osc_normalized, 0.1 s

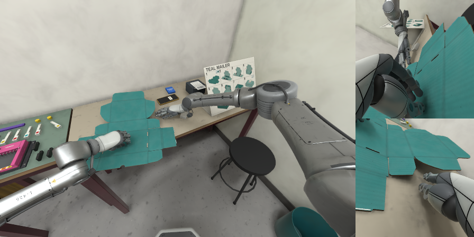R 719 9 844, 0 16 -99, 37 92 15, 38, tips 30 105 101, 29 152 108, 5 166 110, -19 156 105. L 537 249 883, 52 -6 -85, -47 81 -34, 9, tips 17 -39 134, 25 -64 135, 7 -64 135, -11 -64 131. Base. Camera 137 -4 1422, 73 -3 -69, -5 -100 0

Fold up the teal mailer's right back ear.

[-0.011, 0.092, 0.020, -0.003, -0.005, 0.016, 0.25, 0.000, 0.000, 0.000, 0.000, 0.000, 0.000, 0.000, 0.000, 0.000, 0.000, 0.000, 0.000, 0.000, 0.000, 0.000, 0.000, 0.000, 0.000, 0.59, 0.000, 0.008, -0.001, 0.000, 0.000, 0.000, 0.000, 0.000, 0.000, 0.000, 0.000, 0.000, 0.000, 0.000, 0.000]
